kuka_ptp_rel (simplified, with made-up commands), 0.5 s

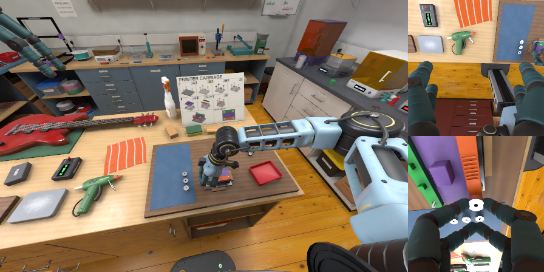R joints 91 44 -105 121 -95 61 83, 388 -62 950, 3 28 -96, -99 12 0, 13, tips 19 -14 129, 19 15 131, -19 5 126, -19 -4 127. L joints 153 30 -139 59 -42 111 -75, 475 304 1351, 0 0 -100, 0 -100 0, 112, tips 19 66 131, 19 -66 131, -19 -66 131, -19 66 131. Torso joints 747. Base. Head -10 45. Camera 133 -14 1449, 69 -12 -71, -17 -98 0

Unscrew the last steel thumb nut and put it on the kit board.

R: PTP_REL {A1 -0.20, A2 0.28, A3 0.18, A4 -0.10, A5 0.63, A6 0.00, A7 -2.03}
R: GRIP(0.2)
L: PTP_REL {A1 0.05, A2 0.03, A3 0.00, A4 0.05, A5 0.00, A6 0.00, A7 0.02}
